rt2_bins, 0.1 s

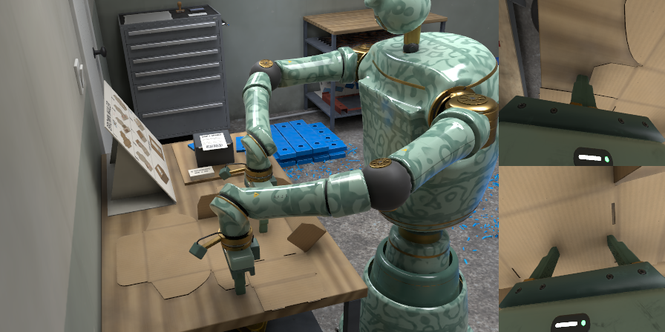R 500 16 15, 7 0 -100, 0 -100 0, 90. L 609 262 12, 0 0 -100, -1 -100 0, 0. Base. Camera 758 1082 736, -20 -87 -46, -97 25 -6

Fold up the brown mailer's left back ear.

0 128 128 128 128 128 128 45 128 125 128 128 128 128 255 128 128 128
